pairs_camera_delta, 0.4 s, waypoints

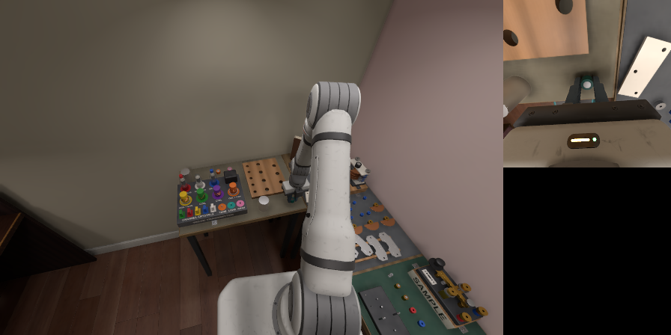R 192 150 949, 0 69 72, 97 -17 16, 22. Base. Camera 1528, 0 -69 -73

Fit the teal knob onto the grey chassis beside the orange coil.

position x=-35 y=-34 z=-45 rotation rx=+0.1 ry=+0.0 rz=+0.0 grip=-22 | base forward=+0 left=+0 turn_left=+0.0
